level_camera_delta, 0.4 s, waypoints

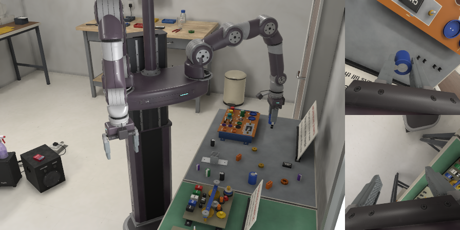R -194 693 1010, 0 100 0, 91 0 40, 94. L 507 837 1512, 0 100 0, 0 0 100, 33. Base. Camera 938, -1 47 88, 100 1 0

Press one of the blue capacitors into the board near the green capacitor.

R500500500500500500500 L480500551501576501467 B500500500
